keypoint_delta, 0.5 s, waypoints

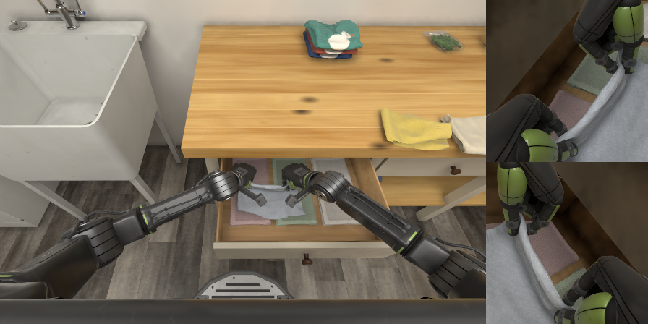R 156 704 368, -3 100 6, -47 -7 88, 0, tips 15 41 125, 17 55 127, 6 45 63, -10 43 56, -22 42 51. L 19 704 368, 5 100 6, -46 7 -89, 0, tips 15 -47 124, 15 -62 125, 7 -45 63, -11 -43 56, -22 -42 51. Base. Head 0 56. Camera 1327, 0 83 55, 100 0 0

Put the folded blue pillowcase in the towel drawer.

R501504505499500503499500503t502521492i503478491m500500501r500500500l500500500 L499504504500501504500500504t502483493i503516495m500500500r500500500l500500500 B500500500 E500500
